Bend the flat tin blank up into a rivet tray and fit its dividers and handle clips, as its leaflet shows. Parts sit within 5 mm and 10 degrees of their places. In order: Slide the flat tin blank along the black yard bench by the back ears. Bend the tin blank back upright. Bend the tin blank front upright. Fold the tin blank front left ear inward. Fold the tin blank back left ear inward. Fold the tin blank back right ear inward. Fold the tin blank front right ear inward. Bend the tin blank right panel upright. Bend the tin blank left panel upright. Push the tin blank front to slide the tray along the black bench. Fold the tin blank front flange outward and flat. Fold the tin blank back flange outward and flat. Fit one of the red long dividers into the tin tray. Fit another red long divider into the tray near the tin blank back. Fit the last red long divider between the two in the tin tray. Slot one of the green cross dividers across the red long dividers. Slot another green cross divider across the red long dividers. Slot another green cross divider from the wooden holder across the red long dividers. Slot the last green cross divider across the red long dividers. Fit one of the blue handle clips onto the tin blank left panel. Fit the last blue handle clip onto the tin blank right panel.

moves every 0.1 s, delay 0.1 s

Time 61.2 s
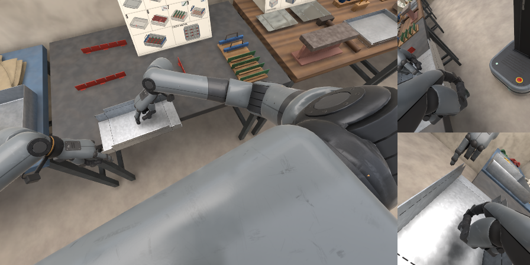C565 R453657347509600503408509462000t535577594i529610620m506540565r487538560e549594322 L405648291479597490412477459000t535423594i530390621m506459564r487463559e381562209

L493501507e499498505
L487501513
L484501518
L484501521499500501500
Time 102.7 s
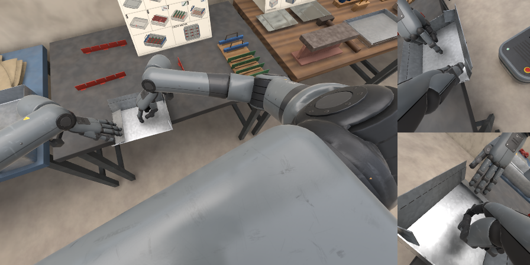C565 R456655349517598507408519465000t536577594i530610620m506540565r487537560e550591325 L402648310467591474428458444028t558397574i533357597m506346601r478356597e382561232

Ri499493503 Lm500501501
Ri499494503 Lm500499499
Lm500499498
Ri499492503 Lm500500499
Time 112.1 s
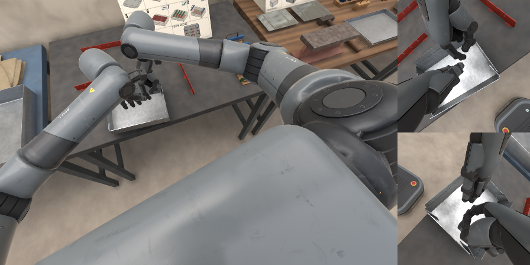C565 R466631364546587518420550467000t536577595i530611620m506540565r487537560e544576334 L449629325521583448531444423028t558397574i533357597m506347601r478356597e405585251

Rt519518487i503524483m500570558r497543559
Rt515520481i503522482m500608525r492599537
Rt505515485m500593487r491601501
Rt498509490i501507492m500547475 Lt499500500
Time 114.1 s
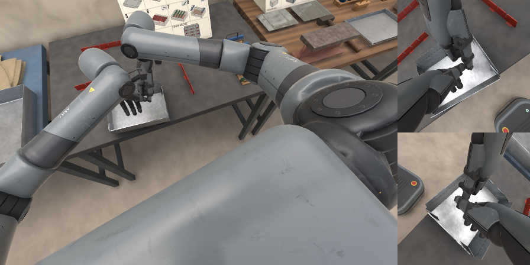C565 R466631364546587519420550466000t572591580i527581605m506585611r484579605e544576334 L449628325522583448532444424000t561400578i528414607m506407614r483406612e405585251

Rt494505499 Lt506505502i500503499m500505498
Rt493505499 Lt507506502r500504497
R502500497t494504498 L501501499499502500500t506505502
R507502491500502500500t493505498 L500501498497503499500t508506502
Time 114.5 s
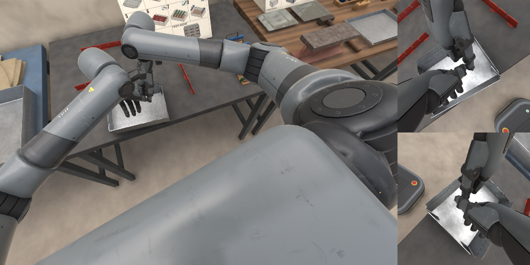C565 R466631363546586519421550466000t571592580i527581605m506585611r484579605e545576334 L449628325522583448533444424000t561402578i527419605m506415611r484420606e405585251

R516505483500504500500t492505498 L498501497495505498500
R526509473500506500500 L496501496493507497500
R531512468500507500500 L495500497492507497500t505503500
R528513471500506500500t502499501 L496499498494505498500t501500499
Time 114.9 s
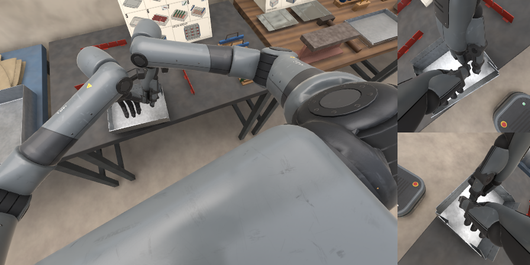C565 R474634355547587517418550471000t563597578i527581605m506585611r484579605e557580331 L447629323520577440525437427000t570409581i527419605m506415611r484421605e405584252

R520514476499504500500t504498501 L496498502497502499500t495495498
R510512488 L498500500t496496499
R503512496
R500511501
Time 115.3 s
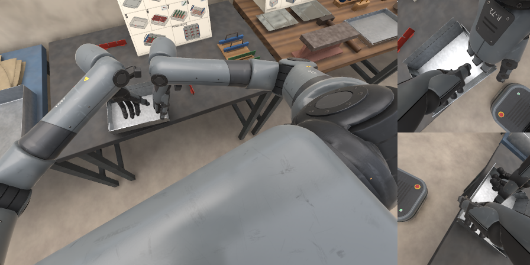C565 R481639347548587514417550475000t566596579i527581605m506585611r484579605e563583328 L446628323519574436521433429000t568406579i527419605m506415611r484421605e405583254

R499510504
R499508505
R499507505
R499507506
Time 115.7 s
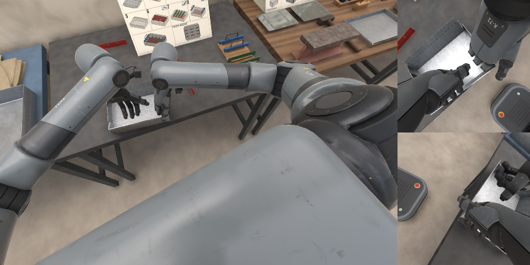C565 R481643348548587514417550475000t567596579i527581605m506584610r484579605e562583328 L446628323519574436521433429000t567405579i527419605m506415611r484421605e405583254

R499507505
R501508503m500501501
R502510502m500503502
R503513502m500505503
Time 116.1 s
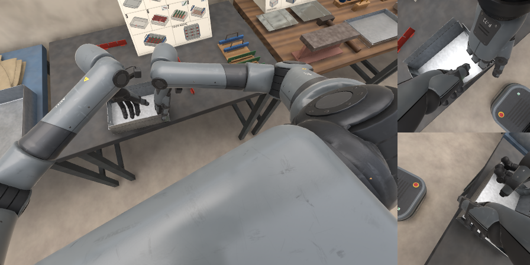C565 R480645351547587514416549475000t567596579i527581605m506580609r484579605e562584328 L446628323519574436521433429000t567405579i527419605m506415611r484421605e405583254

R504514501m500507504
R506516502m500509505
R506516502m500511505
R507515502m500513506
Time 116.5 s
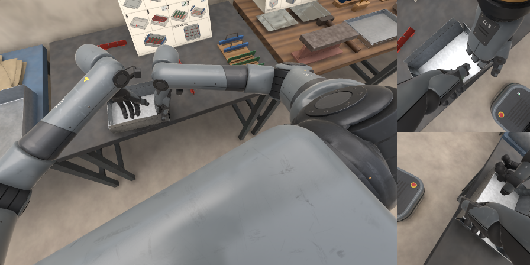C565 R480647351545588515415547475000t567596579i527581605m506577606r484579605e562584328 L446628323519575436521433429000t567405579i527419605m506415611r484421605e405583255

Rm500514507
Rm500516507
Rm500517508
Rm500519508
Rm500521509
Rm500522508 L499501505
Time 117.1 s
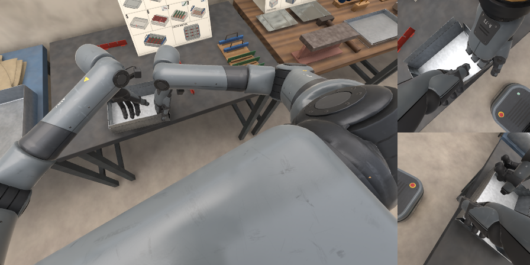C565 R480647351544589515415546475000t567596579i527581604m506577606r484579605e562584328 L446628324519575436521433429000t567405579i527419605m506415611r484421605e405583255

Rm500522508
Rm500523508 L500501504499500500500
Rm500523508
Rm500524507
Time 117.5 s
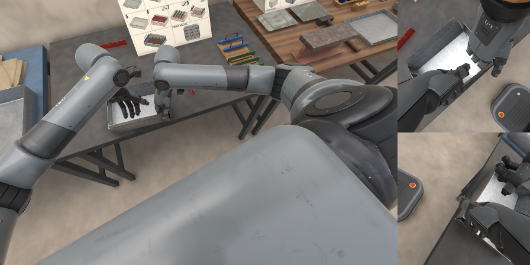C565 R480647351544589515415546475000t567596579i527581605m506578606r484579605e562584328 L446628324519574436521433429000t567405579i527419605m506415611r484421605e406583256

Ri500500501m500524507
R506516501m500525507 L498504505497500499500
R505517501 L497508506494501498500
Rm500525507 L497510507491501497500
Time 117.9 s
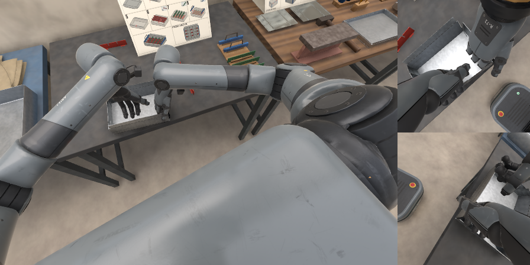C565 R480646352544589515415546476000t567596579i527581605m506579606r484579605e562584328 L446629325520572434521431431000t567405579i527419605m506415611r484421605e407582257

R505518501 L497511508488500497500e509490518
Rm500526507 L497511507490500498500e506488516
L498510504495500499500e501491508
Ri500500499m500527506 L499511502e498497501
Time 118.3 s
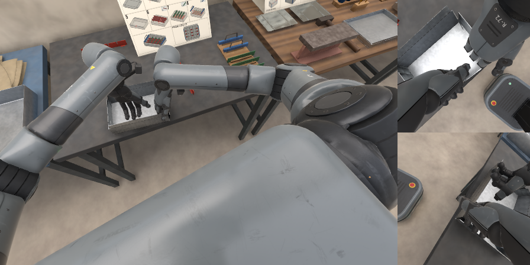C565 R479647351543589515415546475000t567596579i527581605m506579606r484579605e562585328 L445633325522561424517421441000t567405579i527419605m506415611r484421605e409579263

L498510502
R505518501 L499510501
Rm500527506 L499512500
Rm500527506 L499511499m500497501
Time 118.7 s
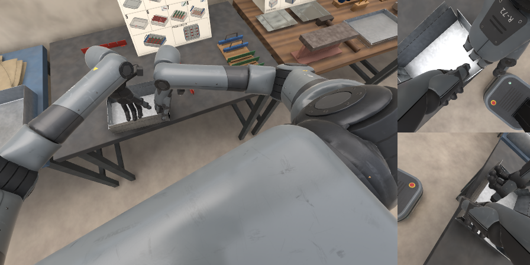C565 R479647352543589515415546475000t567596579i527581604m506579605r484579605e562585328 L445635326521563425518422440000t567405579i527419605m506418609r484421605e409579263

hold
Lm500493503
Lm500492504
Lm500491504
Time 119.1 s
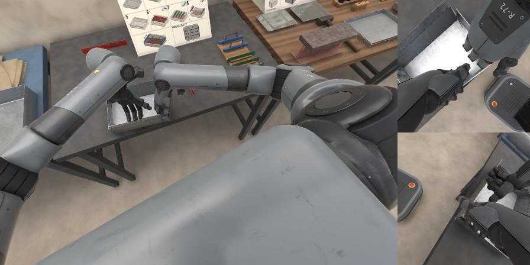C565 R479647352543589515414545475000t567596579i527581604m506581605r484579605e562585328 L445636326521563426518423439000t567405579i527419605m506420609r484421605e409579263

Rm500524507 Lm500490504
L499508499m500490504
Rm500522507 L500511498m500489504
Rm500519507 L500513495m500489503
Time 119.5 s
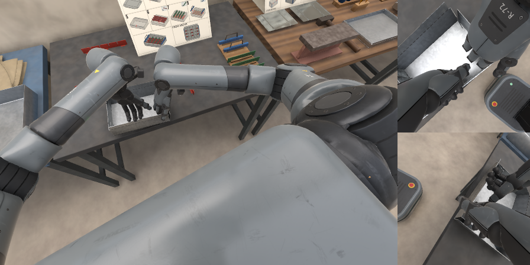C565 R479647352543589515414545475000t567596579i527581604m506585606r484579605e562585328 L445636326521564426518423439000t567405579i527419605m506418610r484421605e409579262

Rm500518507 L501514493
R506518501m500517508 L501515492m500487504
Rm500516508 L501515491m500485505
Rm500515508 L502515490
